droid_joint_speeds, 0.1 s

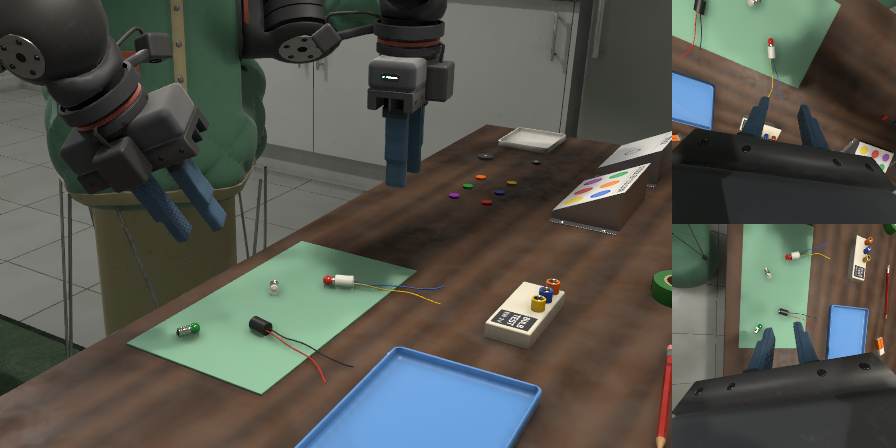R joints 106 30 -102 100 -54 62 80, 735 66 128, -18 49 -85, 38 83 40, 27. L joints 132 56 -125 122 109 -80 116, 634 284 137, 0 1 -100, -85 52 1, 41. Torso joints 474. Camera 1432 70 400, -91 16 -37, 17 99 1

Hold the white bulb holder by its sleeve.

[0.13, -0.02, -0.25, 0.05, 0.41, -0.35, 1.68, 0.78, -0.12, -0.19, -0.03, -0.02, -0.02, 0.14, 0.58, 0.65, -0.004]
